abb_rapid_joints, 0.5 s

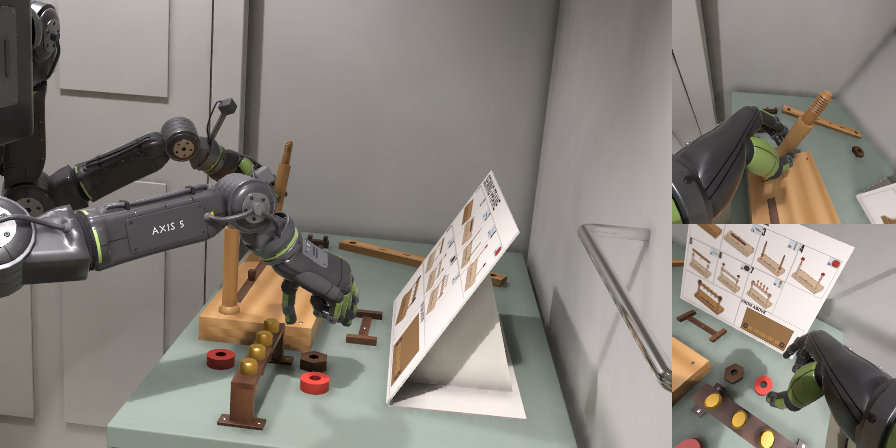R joints 46 21 -49 79 43 -57 37, 594 -44 117, -6 36 -93, 99 17 1, 40, tips 15 9 125, 15 84 125, 6 43 75, -10 40 66, -21 39 59. L joints -10 13 27 122 -5 -63 95, 428 476 158, 81 -5 -59, 0 -100 9, 17, tips 15 -33 123, 23 -64 125, 5 -65 125, -10 -43 56, -22 -42 51. Torso joints 461. Base. Camera 736 -1162 547, -11 96 -25, 99 13 7
T_ROB_R: MoveAbsJ [46.4,21.0,-49.1,79.1,42.6,-57.1,37.3], vmax, fine, tool0;
T_ROB_R: g_MoveTo 39.8;
T_ROB_R: Set_thumb [15.3,9.0,124.8];
T_ROB_R: Set_index [15.2,84.3,125.2];
T_ROB_R: Set_middle [6.1,43.3,74.6];
T_ROB_R: Set_ring [-9.8,40.1,66.1];
T_ROB_R: Set_little [-21.2,39.2,59.4];
T_ROB_L: MoveAbsJ [-10.0,12.7,26.5,122.0,-5.5,-63.0,94.7], vmax, fine, tool0;
T_ROB_L: g_MoveTo 17.0;
T_ROB_L: Set_thumb [15.0,-32.7,123.2];
T_ROB_L: Set_index [23.3,-64.4,125.1];
T_ROB_L: Set_middle [5.5,-65.0,124.8];
T_ROB_L: Set_ring [-10.1,-42.6,56.0];
T_ROB_L: Set_little [-21.8,-41.8,51.2];
Set_torso [461.2];
Set_base [0.0,0.0,0.0];

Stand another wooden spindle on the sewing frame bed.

T_ROB_R: g_MoveTo 39.4;
T_ROB_R: Set_thumb [15.4,9.2,125.0];
T_ROB_R: Set_index [15.6,83.8,125.6];
T_ROB_R: Set_middle [6.1,43.3,74.7];
T_ROB_R: Set_ring [-9.9,40.1,66.2];
T_ROB_R: Set_little [-20.6,38.8,59.5];
T_ROB_L: MoveAbsJ [-10.0,12.2,26.6,120.2,-5.3,-61.3,94.9], vmax, fine, tool0;
T_ROB_L: g_MoveTo 2.6;
T_ROB_L: Set_thumb [15.9,-53.7,115.2];
T_ROB_L: Set_index [22.0,-53.7,122.0];
T_ROB_L: Set_middle [5.3,-54.0,120.6];
T_ROB_L: Set_ring [-10.6,-42.1,56.5];
T_ROB_L: Set_little [-21.1,-41.0,51.9];
